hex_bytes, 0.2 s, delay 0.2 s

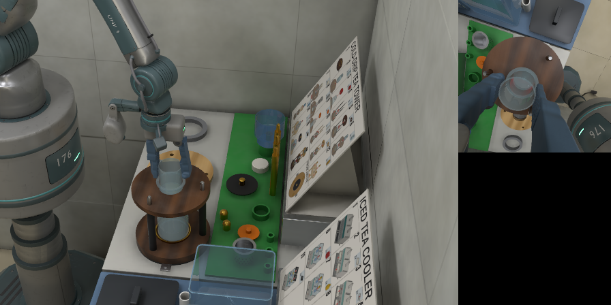R -143 996 1170, -1 100 -1, -99 -1 11, 54. Base. Camera 1213, 1 63 78, 100 -2 0

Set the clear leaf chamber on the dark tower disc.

80080281D800800800765800800800
